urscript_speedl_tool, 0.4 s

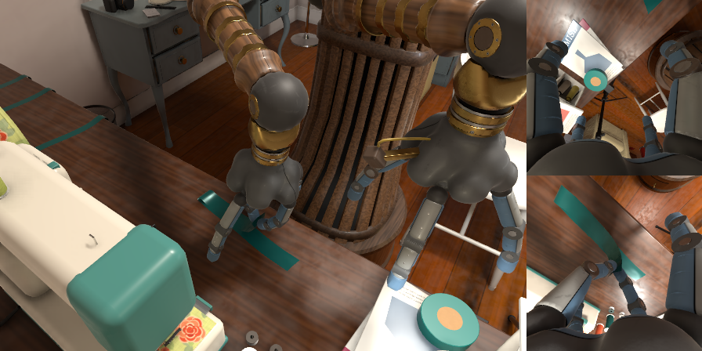R -8 565 472, -11 99 9, 73 14 -67, 0, tips 0 -7 179, 116 0 177, 0 12 179, -115 0 177. L 237 426 345, 0 100 0, -81 0 58, 195, tips 0 110 179, 110 0 179, 0 -110 179, -110 0 179. Camera 1409, 0 69 72, 100 0 0

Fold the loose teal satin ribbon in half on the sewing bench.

speedl(in_tool([0.001, 0.026, 0.014, 0.00, 0.00, 0.00]), a=5) # right
rq_move(255) # right
set_thumb([0.000, 0.000, 0.000]) # right
set_index([0.000, 0.000, 0.000]) # right
set_middle([0.000, 0.000, 0.000]) # right
set_ring([0.000, 0.000, 0.000]) # right
speedl(in_tool([0.000, 0.001, 0.000, 0.00, 0.00, 0.00]), a=5) # left
rq_move(0) # left
set_thumb([0.000, 0.000, 0.000]) # left
set_index([0.000, 0.000, 0.000]) # left
set_middle([0.000, 0.000, 0.000]) # left
set_ring([0.000, 0.000, 0.000]) # left
